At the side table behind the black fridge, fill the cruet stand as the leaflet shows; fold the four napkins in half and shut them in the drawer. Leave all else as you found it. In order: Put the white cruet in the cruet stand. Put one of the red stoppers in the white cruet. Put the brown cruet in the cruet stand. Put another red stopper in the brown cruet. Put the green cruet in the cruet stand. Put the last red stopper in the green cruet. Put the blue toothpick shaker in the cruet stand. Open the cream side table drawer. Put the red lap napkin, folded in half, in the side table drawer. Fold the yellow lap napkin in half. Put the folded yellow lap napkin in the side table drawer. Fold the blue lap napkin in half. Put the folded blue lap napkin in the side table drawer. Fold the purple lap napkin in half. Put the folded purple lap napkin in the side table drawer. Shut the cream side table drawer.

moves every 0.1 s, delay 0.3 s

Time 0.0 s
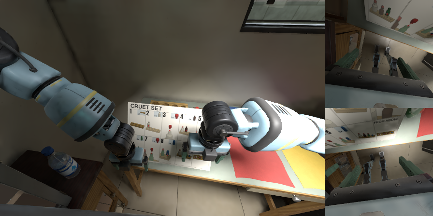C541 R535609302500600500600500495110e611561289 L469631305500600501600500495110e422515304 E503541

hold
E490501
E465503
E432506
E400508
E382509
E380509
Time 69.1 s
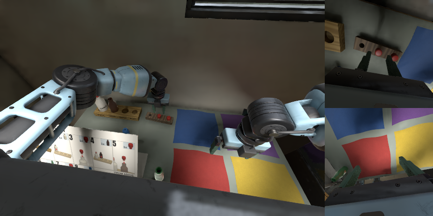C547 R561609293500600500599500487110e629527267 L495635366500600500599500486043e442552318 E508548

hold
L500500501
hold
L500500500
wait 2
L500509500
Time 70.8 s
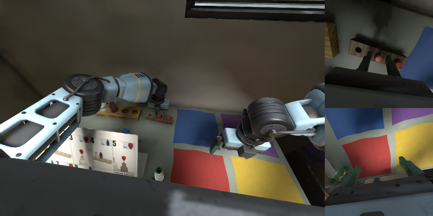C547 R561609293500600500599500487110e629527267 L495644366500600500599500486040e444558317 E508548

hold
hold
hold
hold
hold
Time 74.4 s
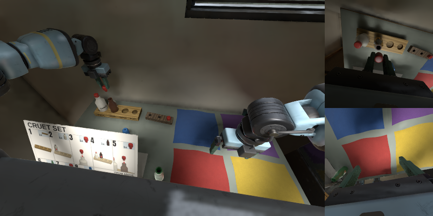C547 R561609294500600500599500487110e629527267 L423601379500600500599500486023e398534307 E508548

L500501500
L500505500
L500511499
L500517499
L500520500
L500520500
L500518499
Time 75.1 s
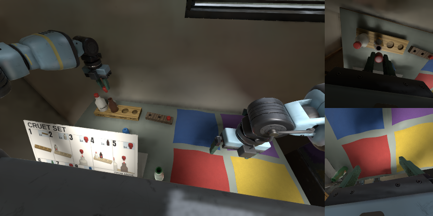C547 R561609294500600500599500487110e629527267 L423604379500600500599500486023e398537307 E508548

L500513499
L500507500
L500502500500500501500e503497502
hold
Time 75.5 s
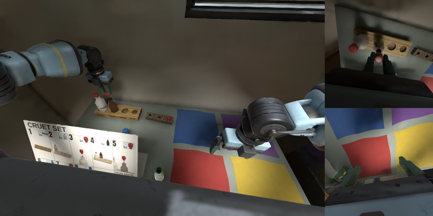C547 R561609294500600500599500487110e629527267 L423612379500600500599500486023e398540308 E508548

hold
hold
hold
hold
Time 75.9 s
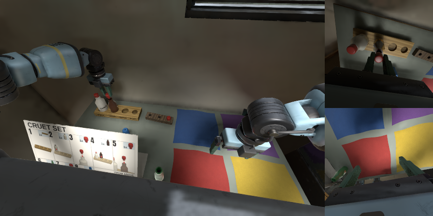C547 R561609294500600500599500487110e629527267 L423613379499600500599501486023e398540308 E508548

L500501500
hold
L500502500
L500503500
L500504500
L500504501
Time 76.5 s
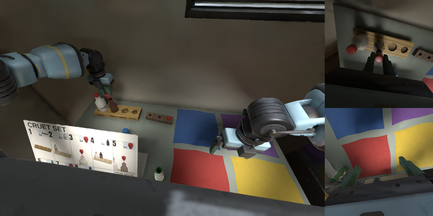C547 R561609294500600500599500487110e629527267 L423614379499600500599501486023e399540308 E508548

L500504501
L500504500
L500504500500500499500
L500504500
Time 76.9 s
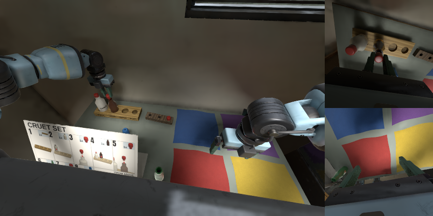C547 R561609294500600500599500487110e629527267 L423616379499600500599501486023e399541308 E508548

L500504500
L500504500
L500504500
L500504500
